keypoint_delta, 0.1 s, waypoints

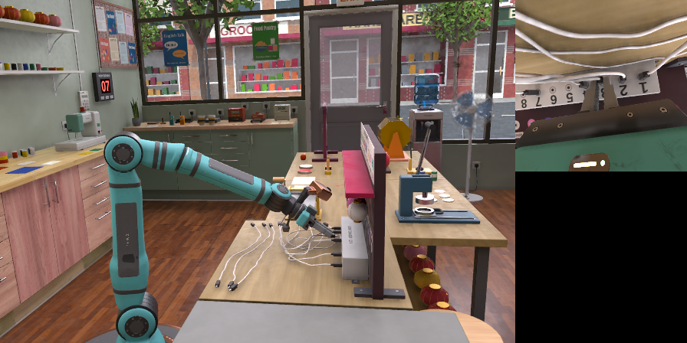R 229 566 1491, 80 57 -18, 18 5 98, 10. Camera 611, -1 22 98, 100 4 0

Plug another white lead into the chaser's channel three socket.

R506502499502501511498500491
